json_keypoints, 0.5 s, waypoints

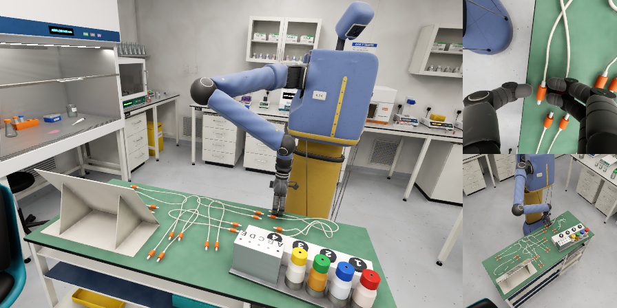R 517 -131 10, 14 2 -99, 96 24 14, 24, tips 0 -24 159, 15 22 160, -15 22 160. Base. Camera 1546 7 718, -86 -33 -38, -38 92 6
{"arm": {"points": [500.5, -133.6, 128.9, 495.9, -136.7, 7.1, 537.8, -126.2, 13.1], "thumb": [0.0, -24.0, 158.9], "index": [15.2, 22.1, 160.4], "middle": [-15.2, 22.1, 160.4]}, "base": [0.0, 0.0, 0.000]}

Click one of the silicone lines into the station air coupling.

{"arm": {"points": [489.6, -134.9, 127.8, 478.5, -138.6, 6.4, 521.1, -128.0, 10.1], "thumb": [0.0, -24.0, 158.8], "index": [15.2, 22.1, 160.6], "middle": [-15.2, 22.1, 160.6]}, "base": [0.0, 0.1, 0.000]}
